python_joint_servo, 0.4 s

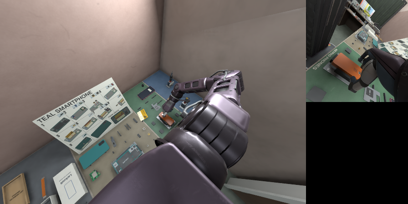R joints 7 76 -52 85 128 -56 -116, 263 -349 61, -5 8 -100, 0 100 8, 32, tips 12 9 92, 13 70 92, 6 37 62, -8 34 55, -18 33 50. Torso joints 803. Base. Camera 101 -52 709, 40 -38 -84, -69 -72 0
arm.servo_j([0.126, 1.324, -0.901, 1.479, 2.240, -0.975, -2.020])
arm.gripper.move(0.032)
arm.move_thumb(0.012, 0.009, 0.092)
arm.move_index(0.013, 0.070, 0.092)
arm.move_middle(0.006, 0.037, 0.062)
arm.move_ring(-0.008, 0.034, 0.055)
arm.move_little(-0.018, 0.033, 0.050)
torso.move(0.803)
base.move(0.000, 0.000, 0.000)

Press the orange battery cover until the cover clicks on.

arm.servo_j([0.129, 1.307, -0.856, 1.347, 2.309, -1.066, -2.148])
arm.move_index(0.012, 0.070, 0.092)
arm.move_little(-0.017, 0.033, 0.050)
